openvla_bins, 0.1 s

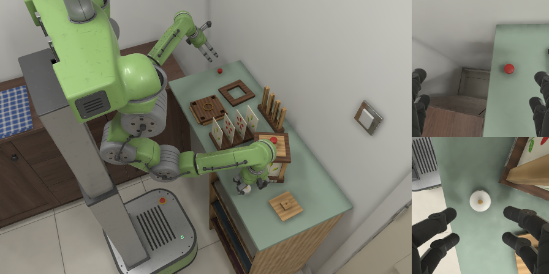R 166 182 1250, -3 52 85, 95 -24 18, 56, tips 18 -36 146, 18 36 147, -18 36 147, -18 -36 147. L -2 -441 1613, 36 14 92, 50 81 -32, 126, tips 18 74 147, 18 -74 147, -18 -74 147, -18 74 147. Base. Camera 1188, -1 -60 -80

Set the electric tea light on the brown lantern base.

128 132 134 128 127 126 113 128 128 128 128 128 128 128 128 128 128 128 128 128 128 128 128 128 128 255 128 128 128 128 128 128 128 128 128 128 128 128 128 128 128
